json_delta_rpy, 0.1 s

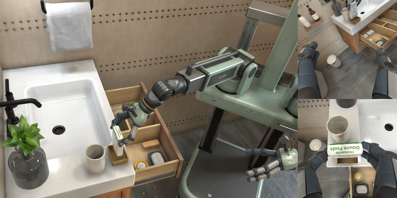R 611 -475 998, 46 -45 -77, -70 -71 0, 67, tips 0 -46 145, 12 37 147, -12 37 147. L 569 0 1083, 25 -84 -48, -94 -11 -31, 126, tips 0 75 145, 12 -74 147, -12 -74 147. Camera 1280 -129 1879, -69 -25 -67, -42 90 10

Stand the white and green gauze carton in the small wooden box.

{"right": {"position": {"x": -1.8, "y": 0.9, "z": -8.9}, "rotation": {"roll": 0.0, "pitch": 0.0, "yaw": -0.5}, "grip": 0.41}}
